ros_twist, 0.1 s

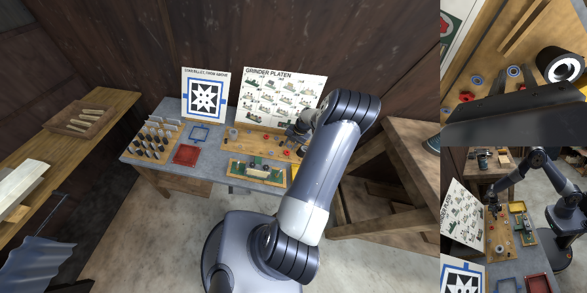R 592 -110 22, 0 0 -100, -51 -86 0, 36. Base. Camera 13 169 703, 57 13 -81, 22 -97 0

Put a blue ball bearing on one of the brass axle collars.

twist: {linear: {x: 0.000, y: 0.000, z: 0.000}, angular: {x: 0.00, y: 0.00, z: 0.00}}
gripper: {position: 0.022}
cmd_vel: {linear: {x: 0.000, y: 0.000}, angular: {z: 0.00}}
